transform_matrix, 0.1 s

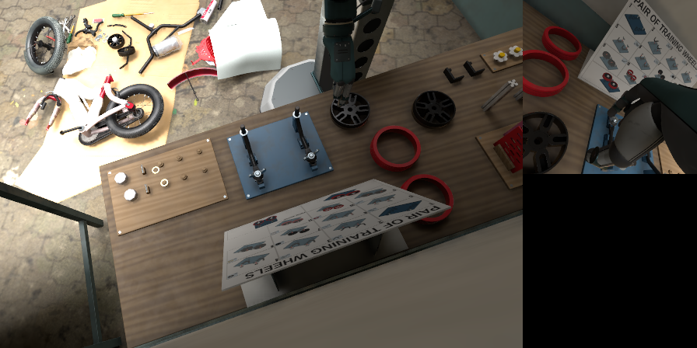R 172 425 153, 0 0 -100, 29 96 0, 37, tips 15 11 125, 15 83 125, 6 44 75. Base. Camera 450 815 825, -4 -35 -94, -95 32 -7
matrix: -0.957 0.291 0.001 0.172 0.291 0.957 -0.001 0.425 -0.002 0.000 -1.000 0.153; gripper: 0.037; thumb: 0.015 0.011 0.125; index: 0.015 0.083 0.125; middle: 0.006 0.044 0.075
base: 0.000 0.000 0.000

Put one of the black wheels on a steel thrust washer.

matrix: -0.956 0.292 0.002 0.173 0.292 0.956 -0.001 0.425 -0.002 0.000 -1.000 0.153; index: 0.015 0.083 0.126
base: -0.035 0.000 0.007
